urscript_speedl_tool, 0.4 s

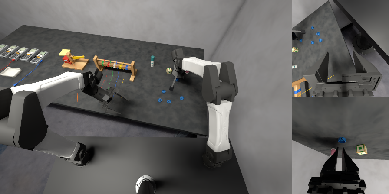R 231 645 559, 33 78 52, -85 1 53, 12. L -116 532 270, 65 76 -9, -45 28 -85, 75. Camera 691, 0 85 52, 100 0 0

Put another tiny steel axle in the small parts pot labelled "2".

speedl(in_tool([0.047, -0.009, -0.092, 0.14, 0.40, 0.37]), a=5) # right
rq_move(213) # right
speedl(in_tool([0.000, 0.000, 0.000, 0.00, 0.00, 0.00]), a=5) # left
rq_move(0) # left
